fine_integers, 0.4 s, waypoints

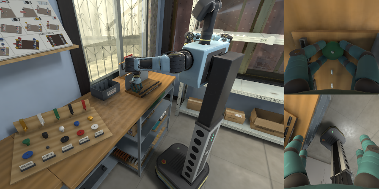R 347 -302 271, 0 0 -100, -68 -73 0, 112, tips 19 -66 131, 19 66 131, -19 66 131, -19 -66 131. L 523 147 41, 0 1 -100, 98 20 0, 26, tips 19 23 130, 19 -19 131, -19 -17 131, -19 23 130. Base. Camera -354 846 676, 64 -56 -52, -66 -75 0
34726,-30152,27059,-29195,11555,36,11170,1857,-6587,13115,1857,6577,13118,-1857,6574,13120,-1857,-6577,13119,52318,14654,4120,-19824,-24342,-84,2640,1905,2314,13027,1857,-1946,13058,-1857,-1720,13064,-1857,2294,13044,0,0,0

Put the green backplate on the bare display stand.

34720,-30159,27060,-29198,11558,46,11170,1857,-6583,13117,1857,6567,13123,-1857,6567,13123,-1857,-6567,13123,52337,14614,4168,-19924,-24247,-83,2832,1898,2509,13056,1857,-2154,13063,-1857,-1918,13052,-1857,2483,13066,-1,1,0
